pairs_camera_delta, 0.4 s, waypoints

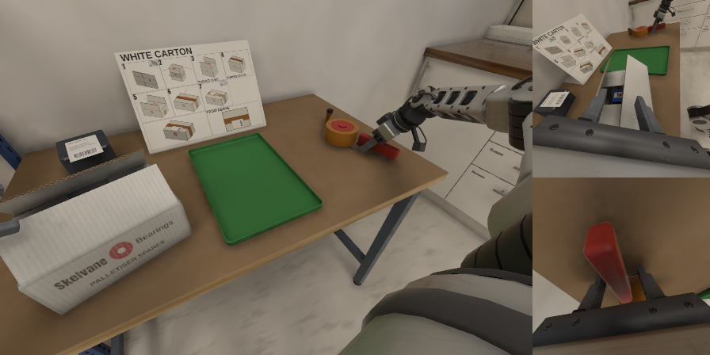R 338 -105 740, -31 39 87, -79 40 -46, 55. L -353 43 297, 52 -18 83, 59 78 -20, 50. Base. Head -34 41. Camera 427, 0 -75 -66

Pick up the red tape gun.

R: position x=+0 y=-1 z=+0 rotation rx=-0.5 ry=+0.0 rz=+0.0 grip=-27 | L: position x=+0 y=+0 z=+0
